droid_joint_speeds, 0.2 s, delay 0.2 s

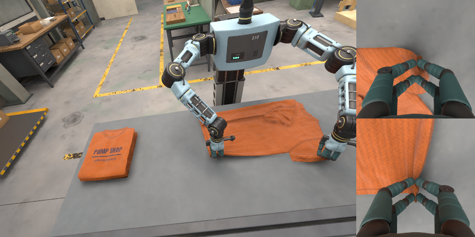R joints 89 39 -125 87 91 -55 45, 488 -226 839, 0 0 -100, 100 6 0, 0, tips 19 -9 129, 19 6 127, -19 7 128, -19 -8 128. L joints 75 34 -101 57 -90 67 -6, 576 274 853, 0 0 -100, 86 -50 0, 0, tips 19 9 128, 19 -6 127, -19 -5 127, -19 5 127. Torso joints 768. Base. Camera 971 -354 1635, -70 -5 -71, 6 99 -13

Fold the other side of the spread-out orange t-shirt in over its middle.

[0.08, 0.08, -0.01, 0.16, -0.04, -0.04, 0.08, 1.00, 0.000, 0.000, 0.000, 0.000, 0.000, 0.000, 0.000, 0.000, 0.000, 0.000, 0.000, 0.000, 0.17, 0.22, 0.00, 0.42, -0.04, 0.13, 0.40, 1.00, 0.000, 0.000, 0.000, 0.000, 0.000, 0.000, 0.000, 0.000, 0.000, 0.000, 0.000, 0.000, 0.000, 0.000, 0.000, 0.00]
